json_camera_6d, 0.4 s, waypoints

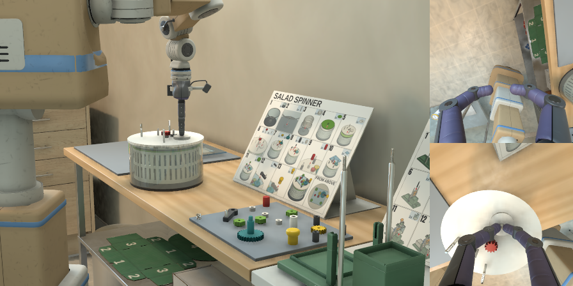R -97 -38 1832, 0 98 20, 4 20 -98, 2, tips 0 -9 146, 0 10 146. L -590 -136 1876, -1 98 19, 97 -4 23, 26, tips 0 22 130, 0 -21 130. Base. Camera 500, -1 -98 -21
{"right": {"position": [-0.097, -0.038, 1.832], "rotation": [0.999, -0.011, 0.041, 0.042, 0.197, -0.979], "gripper": 0.002, "thumb": [0.000, -0.009, 0.146], "index": [0.000, 0.010, 0.146]}, "left": {"position": [-0.590, -0.136, 1.876], "rotation": [-0.231, -0.188, 0.955, 0.973, -0.036, 0.228], "gripper": 0.026, "thumb": [0.000, 0.022, 0.130], "index": [0.000, -0.021, 0.130]}, "base": [0.000, 0.000, 0.000]}

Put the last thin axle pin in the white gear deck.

{"right": {"position": [-0.097, -0.037, 1.833], "rotation": [0.999, -0.011, 0.041, 0.042, 0.197, -0.979], "gripper": 0.019, "thumb": [0.000, -0.018, 0.146], "index": [0.000, 0.018, 0.146]}, "left": {"position": [-0.590, -0.136, 1.876], "rotation": [-0.231, -0.189, 0.954, 0.973, -0.035, 0.228], "gripper": 0.027, "thumb": [0.000, 0.022, 0.130], "index": [0.000, -0.021, 0.130]}, "base": [0.000, 0.000, 0.000]}
